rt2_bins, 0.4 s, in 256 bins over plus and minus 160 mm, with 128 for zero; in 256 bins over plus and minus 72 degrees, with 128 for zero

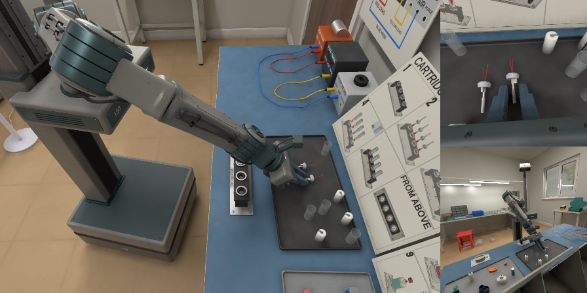R 716 -121 20, 68 18 -71, 26 -97 0, 16. Base. Camera 617 -579 652, -17 63 -76, 97 22 -4

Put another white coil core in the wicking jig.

0 128 128 127 128 128 128 255 128 128 128
